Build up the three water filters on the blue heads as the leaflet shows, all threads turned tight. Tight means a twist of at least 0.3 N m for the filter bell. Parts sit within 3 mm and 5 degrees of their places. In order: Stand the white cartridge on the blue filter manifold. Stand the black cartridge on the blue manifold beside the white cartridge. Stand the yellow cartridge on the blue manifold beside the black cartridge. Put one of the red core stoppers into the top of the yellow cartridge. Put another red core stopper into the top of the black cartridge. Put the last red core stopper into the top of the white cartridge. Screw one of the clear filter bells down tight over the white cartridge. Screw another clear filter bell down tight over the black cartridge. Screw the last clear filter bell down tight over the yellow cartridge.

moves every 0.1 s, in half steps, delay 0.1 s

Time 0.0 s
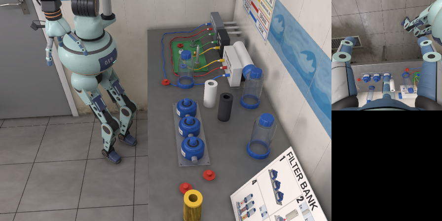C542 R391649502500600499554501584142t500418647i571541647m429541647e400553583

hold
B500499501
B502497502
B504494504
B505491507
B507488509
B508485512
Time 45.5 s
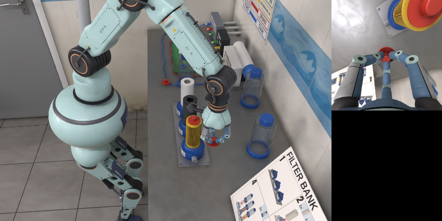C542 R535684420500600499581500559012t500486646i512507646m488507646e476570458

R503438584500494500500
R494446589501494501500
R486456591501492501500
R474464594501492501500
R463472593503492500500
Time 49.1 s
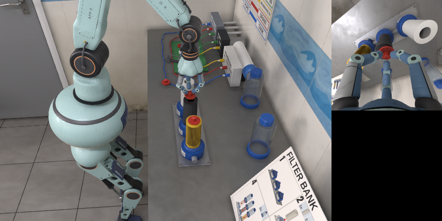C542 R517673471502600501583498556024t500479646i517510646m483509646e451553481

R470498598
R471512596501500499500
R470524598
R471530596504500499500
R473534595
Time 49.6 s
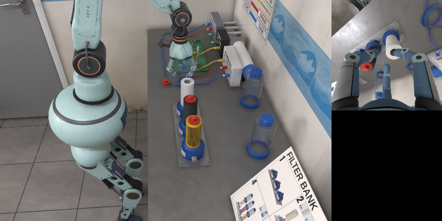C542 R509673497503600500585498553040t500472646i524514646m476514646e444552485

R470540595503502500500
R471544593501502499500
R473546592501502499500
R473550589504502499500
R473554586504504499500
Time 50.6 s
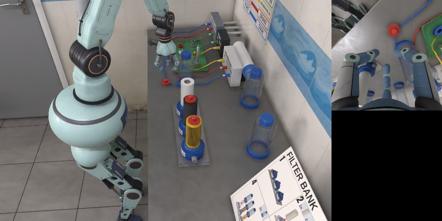C542 R495702547506600502589494545040t500472646i524514646m476514646e464565515

R488570540501522499500
R495552521503518497500
R498536507503514497500
R497518500
R500506500
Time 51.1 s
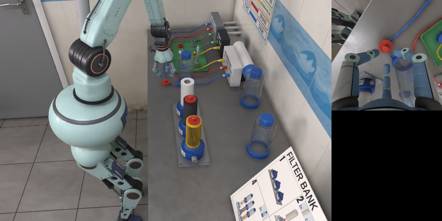C542 R492716554508600502595492530040t500472646i524514646m476514646e469573525

R500502500
hold
hold
hold
R499512501t500504500i496498500m503498500
R499524501
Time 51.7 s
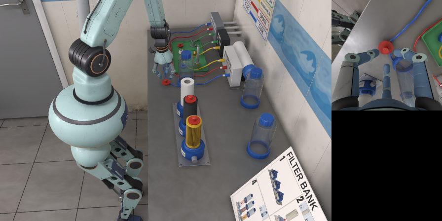C542 R492717555508600502595492530040t500472646i524514646m476514646e470574526

R499528501t500504500m503498500
R499526501t500504500i496498500m504498500
R500522500t500504500i496498500
R501518501t500504500m504498500
R500512500t500504500i496498500m504498500
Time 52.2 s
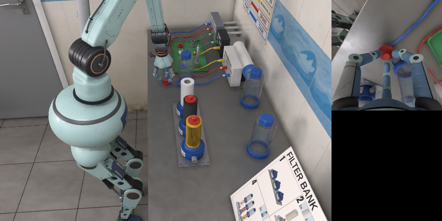C542 R492724555508600502595492530027t500479646i518511646m481511646e473579530

R500506500t500504500i496498500m504498500
Rt500504500i496498500m504498500
Rt500504500i496498500m504498500
Rt500504500i496497500m504498500
Rt500499500i500499500m504497500
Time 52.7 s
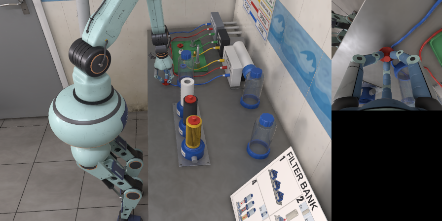C542 R492725555508600502595492530016t500485646i514509647m486509646e474579530

Rt500502499i496497498m503497498
R500490500500496500500t500508496i488493493m511493494
R500474500500490500500t500515493i482490489m516491490
R502452493500488500500t500512495i486492492m513493493
R506432483500488500500
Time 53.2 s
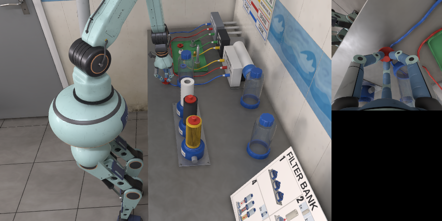C542 R492721555508600503594492534013t500486646i512507646m488507646e471575526

R513420469500490500500t500510495
R518416457t500511495i486491492m514492492
R521420446500498503500t500513493i484490490m515491490
R526424439t500514492i482489489m517490489
R530430435499502501500t500515492i482489488m518490488
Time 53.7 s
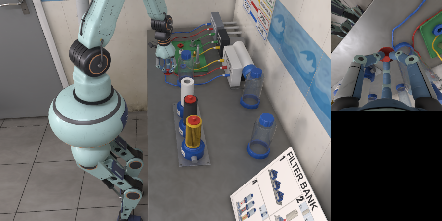C542 R496701545508600504591492540012t500486646i512507646m488507646e463563511

R530432432499504501500
R530438429499506501500
R533440427497506503500
R535444425497506503500
R535450422499508501500
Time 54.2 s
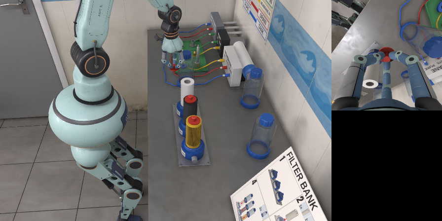C542 R505681524506600503593494536012t500486646i512507646m488507646e450554492

R537454418499510501500
R538460417497510503500
R536480424497508503500
R532498434
R521514457496500501500
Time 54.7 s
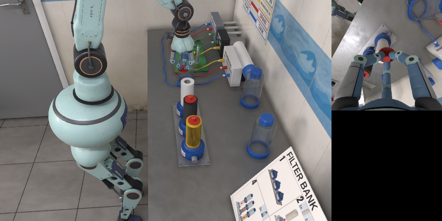C542 R514672502504600502596496528012t500486646i512507646m488507646e448553486

R508522482496498501500
R503518494499498501500
R501508499500498500500
hold
hold
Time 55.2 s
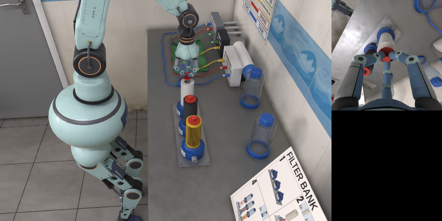C542 R516675498503600501595497530012t500486646i512507646m488507646e451554487

hold
R501508499
R503516497
R501522499
R501526501
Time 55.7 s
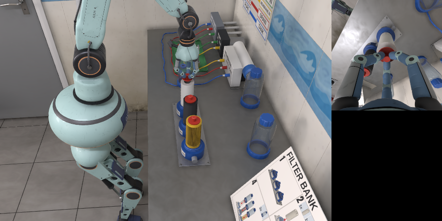C542 R517678498503600501595497530012t500486646i512507646m488507646e454554487

R500522500i482488488m517489489
R500516500
R500508500
Rt500513493i485490491m514491491
R500502500t500514492i483489489m516490489
Rt500513493i485490491m514491491
Rt500510495i488492493m512492493
R500500500t500503499i496497498m504497498
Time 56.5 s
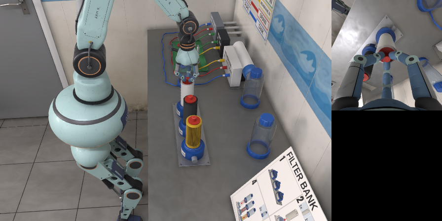C542 R517682498503600501595497530012t500486646i512507646m488507646e456555487

R500496500500498500500t500499500i501500500m499501500
R500486500500486500500t500497500i503502500m498502500
R500474503500472500500t500495500i504502500m496502500
R499458517500454500500t500483500i516509500m485509500
R501446537499438501500t500473500i524514500m476514500
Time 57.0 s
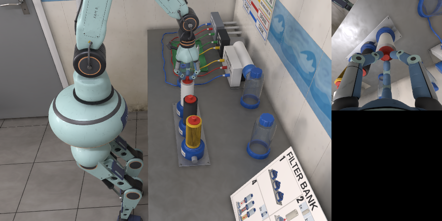C542 R517676500503600501587497549027t500478646i518511646m482511646e452554487

R503448562499428501500t500477500i521512500
R504458588501422501500m487507500
R505472601501418501500
R505482604500416500500
R503492605500418500500
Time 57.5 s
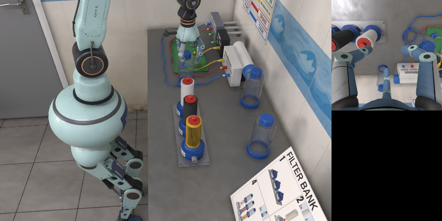C542 R518666523501600501531499595073t500455646i539522646m462522646e452554492

R503500605501420501500
R506510605501422501500
R505520601500424500500
R503532584500430500500
R501540564501436499500
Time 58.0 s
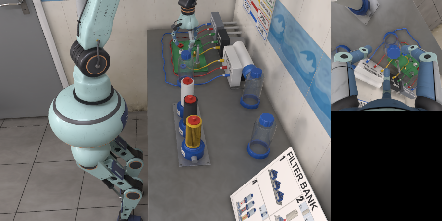C542 R519670550499600500459500591073t500455646i539523646m462522646e461560505

R501538537501452499500
R502530514501470499500
R500518503
R500506500
R500502500500500500500
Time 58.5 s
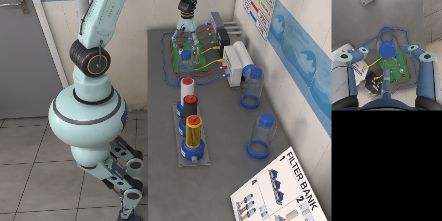C542 R519677555500600500438500578073t500455646i539523646m462522646e465563509

hold
hold
hold
R499512499t500505500i496497500m504498500
R496526498
R496532498t500505500i496498500m504498500
